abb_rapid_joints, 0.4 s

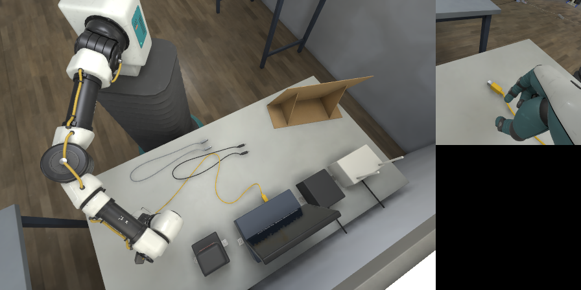R joints -20 84 62 -106 105 0, 147 -663 878, -17 -30 -94, -92 38 5, 14, tips 15 26 125, 15 67 125, 6 43 74, -10 40 66, -21 39 59. Torso joints 342. Base. Camera 421 -626 1682, -3 39 -92, 99 11 1
MoveAbsJ [-20.5,84.1,61.8,-106.4,105.5,-0.3], vmax, fine, tool0;
g_MoveTo 13.8;
Set_thumb [14.8,26.4,124.6];
Set_index [15.1,66.9,125.5];
Set_middle [6.3,43.5,73.9];
Set_ring [-9.7,40.3,65.9];
Set_little [-21.0,38.9,59.4];
Set_torso [342.0];
Set_base [0.0,0.0,0.0];

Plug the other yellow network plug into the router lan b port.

MoveAbsJ [-27.8,83.4,57.8,-101.4,105.0,9.9], vmax, fine, tool0;
g_MoveTo 13.5;
Set_thumb [14.9,26.5,124.7];
Set_index [14.7,66.8,125.5];
Set_middle [6.2,42.7,73.9];
Set_ring [-9.8,40.4,66.1];
Set_little [-20.7,38.9,59.4];
